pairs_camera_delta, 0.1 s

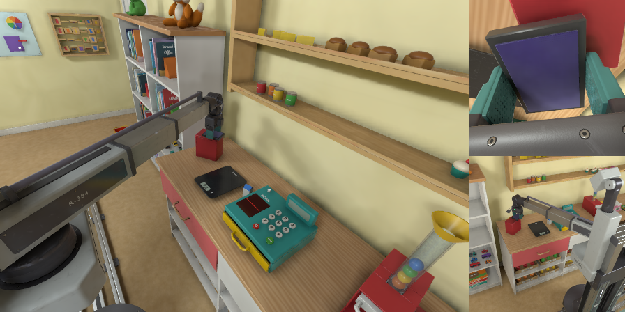R -109 -121 1172, -6 83 56, 41 -49 77, 69. Base. Camera 1457, 7 -82 -56

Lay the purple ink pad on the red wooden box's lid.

position x=-17 y=-20 z=+27 rotation rx=+0.4 ry=-1.9 rz=-1.1 grip=-2 | base forward=+0 left=+0 turn_left=+0.0
